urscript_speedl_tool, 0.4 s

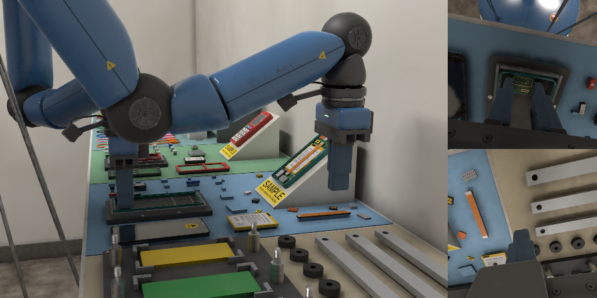R 181 225 752, 0 100 0, 23 0 -97, 0. L -184 290 869, 0 100 0, -24 0 97, 26. Base. Camera 314, 0 22 98, 100 0 0

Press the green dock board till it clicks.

speedl(in_tool([0.000, 0.000, 0.000, 0.00, 0.00, 0.00]), a=5) # right
rq_move(255) # right
speedl(in_tool([0.002, 0.001, -0.006, 0.00, 0.00, 0.00]), a=5) # left
rq_move(255) # left
set_base([0.000, 0.000, 0.000])
